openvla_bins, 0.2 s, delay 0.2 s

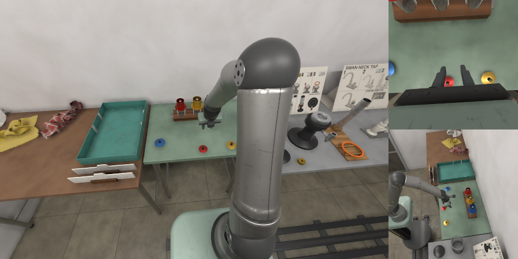R 72 -16 815, -4 43 90, 99 -11 9, 35. Base. Camera 724, 0 -65 -76

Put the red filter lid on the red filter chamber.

123 151 125 128 127 127 82 128 128 128
